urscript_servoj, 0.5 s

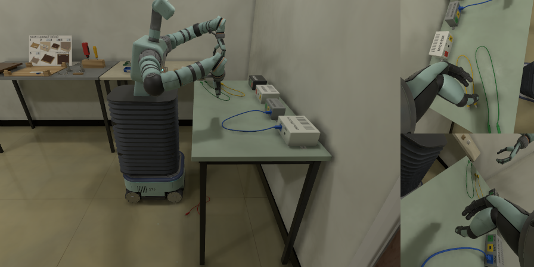R joints 23 85 3 108 145 -94 -30, 439 -349 941, 10 -1 -99, 15 99 0, 26, tips 13 20 105, 20 59 105, 6 59 105. L joints 106 63 -66 103 142 -109 67, 467 126 1033, -43 19 -88, -70 54 46, 28, tips 12 -19 104, 21 -59 105, 5 -58 105. Torso joints 168. Base. Camera 327 -1455 1343, 2 87 -50, 100 -2 0
servoj([0.4038, 1.4826, 0.0598, 1.8867, 2.5290, -1.6352, -0.5239]) # right
rq_move(172) # right
set_thumb([0.013, 0.020, 0.105]) # right
set_index([0.020, 0.059, 0.105]) # right
set_middle([0.006, 0.059, 0.105]) # right
servoj([1.8587, 1.1056, -1.1469, 1.8021, 2.4800, -1.9004, 1.1704]) # left
rq_move(168) # left
set_thumb([0.012, -0.019, 0.104]) # left
set_index([0.021, -0.059, 0.105]) # left
set_middle([0.005, -0.058, 0.105]) # left
set_torso([0.168])
set_base([0.000, 0.000, 0.0000])

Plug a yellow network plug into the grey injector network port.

servoj([0.4032, 1.4817, 0.0586, 1.8864, 2.5276, -1.6348, -0.5249]) # right
rq_move(170) # right
servoj([1.6307, 1.3503, -1.1526, 1.9701, 2.1282, -1.6097, 1.5279]) # left
rq_move(171) # left
set_thumb([0.012, -0.020, 0.105]) # left
set_index([0.020, -0.059, 0.105]) # left
set_middle([0.005, -0.059, 0.105]) # left
